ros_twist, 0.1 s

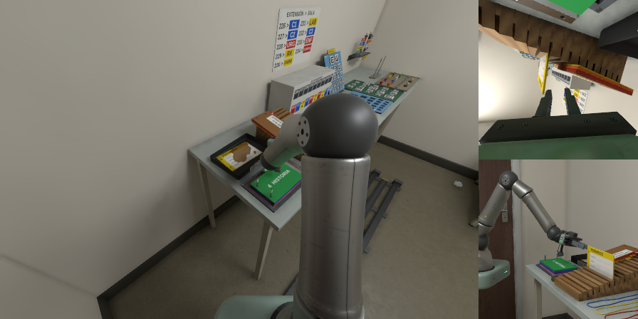R 666 -69 142, 86 -48 -16, 44 86 -25, 24. Base. Head 0 42. Camera 16 150 588, 74 0 -67, 0 -100 0

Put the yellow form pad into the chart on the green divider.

twist: {linear: {x: 0.010, y: -0.060, z: -0.031}, angular: {x: 0.40, y: -0.21, z: -0.54}}
gripper: {position: 0.024}
cmd_vel: {linear: {x: 0.000, y: 0.000}, angular: {z: 0.00}}
head: {pan: 0.00, tilt: 0.00}
